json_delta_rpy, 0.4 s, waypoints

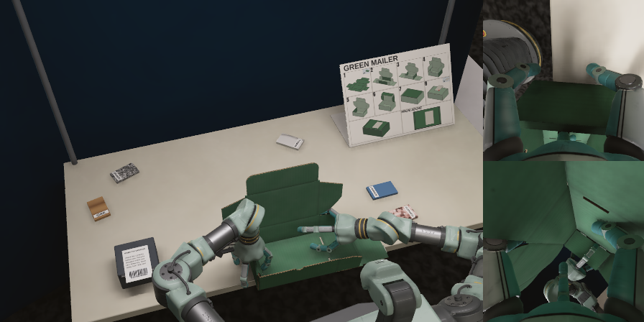R 560 -113 65, 59 72 -37, -80 57 -18, 96, tips 0 -56 146, 49 28 147, -49 28 147. L 520 103 26, -3 4 -100, 90 44 -1, 78, tips 0 48 146, 42 -24 146, -38 -22 147. Base. Camera -369 395 1409, 67 -22 -70, -35 -93 -4

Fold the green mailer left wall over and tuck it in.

{"right": {"position": {"x": -0.2, "y": -1.4, "z": -5.8}, "rotation": {"roll": -1.1, "pitch": -0.8, "yaw": 0.1}, "grip": 0.77, "thumb": {"thumb_x": 0.0, "thumb_y": 0.6, "thumb_z": -0.1}, "index": {"index_x": 19.5, "index_y": 3.8, "index_z": -3.5}, "middle": {"middle_x": -0.3, "middle_y": 0.2, "middle_z": 0.0}}, "left": {"position": {"x": 10.4, "y": -0.4, "z": 12.1}, "rotation": {"roll": -0.8, "pitch": -5.6, "yaw": -2.1}, "grip": 0.56, "index": {"index_x": -0.6, "index_y": 0.6, "index_z": 0.0}, "middle": {"middle_x": -0.6, "middle_y": -1.1, "middle_z": 0.0}}, "base": {"forward": 0.2, "left": -0.1, "turn_left": 0.0}}
